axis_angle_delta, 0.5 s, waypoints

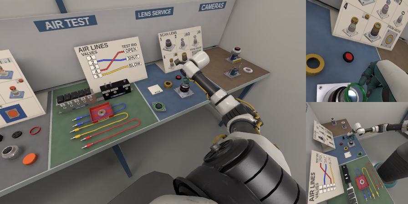R 464 -614 984, 1 1 -100, 72 -69 0, 25, tips 16 20 107, 16 74 108, 6 45 63, -10 43 56, -22 42 51. Base. Head -36 46. Camera 66 -54 1477, 55 -41 -73, -59 -81 1

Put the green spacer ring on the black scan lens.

position: 0.0 -0.4 -0.9; rotation: -0.06 0.05 -1.00 6.0; gripper: 0.9; thumb: 0.0 0.5 -0.1; index: 0.0 -0.5 -0.1; middle: 0.0 -0.1 0.0; ring: 0.0 0.0 0.0; little: 0.1 -0.1 0.0
base: 0.0 0.0 0.0
